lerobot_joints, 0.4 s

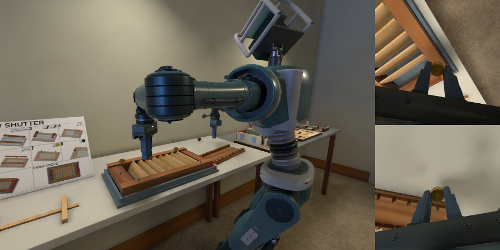R joints 59 59 -68 108 -107 90 28, 430 -282 82, 1 -1 -100, 31 -95 1, 23. L joints 95 87 -97 121 -91 88 60, 347 384 161, 0 0 -100, -44 90 0, 23. Torso joints 424. Base. Camera -134 777 388, 59 -78 -19, -80 -60 0
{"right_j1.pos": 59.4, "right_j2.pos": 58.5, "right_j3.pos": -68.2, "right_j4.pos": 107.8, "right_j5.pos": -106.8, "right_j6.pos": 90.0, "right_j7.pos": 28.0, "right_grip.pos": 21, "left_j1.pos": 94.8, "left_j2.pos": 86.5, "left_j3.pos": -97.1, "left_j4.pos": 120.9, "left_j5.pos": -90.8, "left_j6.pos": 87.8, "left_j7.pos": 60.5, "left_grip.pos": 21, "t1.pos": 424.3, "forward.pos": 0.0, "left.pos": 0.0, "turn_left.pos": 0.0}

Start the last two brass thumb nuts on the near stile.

{"right_j1.pos": 61.9, "right_j2.pos": 53.7, "right_j3.pos": -70.8, "right_j4.pos": 113.3, "right_j5.pos": -106.7, "right_j6.pos": 92.7, "right_j7.pos": 6.6, "right_grip.pos": 1, "left_j1.pos": 93.4, "left_j2.pos": 85.8, "left_j3.pos": -95.7, "left_j4.pos": 118.5, "left_j5.pos": -90.8, "left_j6.pos": 87.8, "left_j7.pos": 90.8, "left_grip.pos": 1, "t1.pos": 424.7, "forward.pos": 0.1, "left.pos": 0.3, "turn_left.pos": 0.0}
